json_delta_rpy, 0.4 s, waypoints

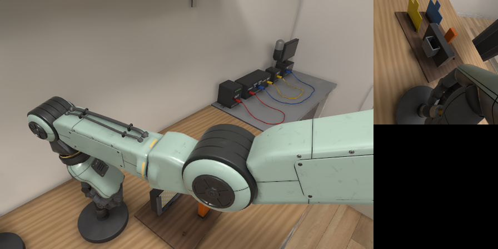R 743 102 113, 34 17 -93, -83 -42 -38, 22, tips 20 33 148, 31 72 150, 6 76 149, -14 51 67. Base. Camera 336 297 641, 45 -67 -59, -82 -58 3

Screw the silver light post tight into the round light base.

{"arm": {"position": {"x": 0.8, "y": -0.6, "z": 0.4}, "rotation": {"roll": 0.8, "pitch": -0.8, "yaw": 28.3}, "grip": 0.24, "thumb": {"thumb_x": 0.0, "thumb_y": -3.1, "thumb_z": 0.2}, "index": {"index_x": 0.1, "index_y": 3.7, "index_z": 0.0}, "middle": {"middle_x": 0.0, "middle_y": 5.1, "middle_z": 0.1}, "ring": {"ring_x": 0.0, "ring_y": 0.0, "ring_z": -0.1}}, "base": {"forward": -0.1, "left": 0.0, "turn_left": 0.0}}
